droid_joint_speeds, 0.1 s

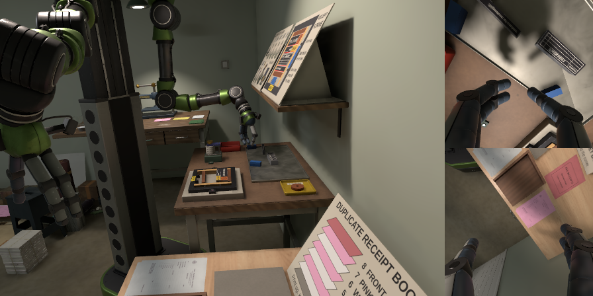R joints 42 64 22 -28 -115 -47, 529 -682 273, 0 0 -100, 100 0 0, 126, tips 0 -75 146, 12 74 147, -12 74 147. L joints 25 -12 108 35 -71 122, 427 314 92, 4 -1 -100, 88 -47 4, 26, tips 0 22 146, 12 -21 146, -12 -21 146. Torso joints 747. Base. Camera 1013 -891 473, -50 82 -29, 86 50 -7

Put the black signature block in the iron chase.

[0.00, -0.01, 0.01, 0.00, 0.00, 0.00, 0.00, 0.000, 0.000, 0.000, 0.000, 0.000, 0.000, 0.000, 0.000, 0.000, 0.37, 0.20, -0.31, -0.56, 0.62, 1.10, 0.80, 0.000, 0.000, 0.000, 0.000, 0.000, 0.000, 0.000, 0.000, 0.000, 0.000, 0.000, 0.000, 0.00]
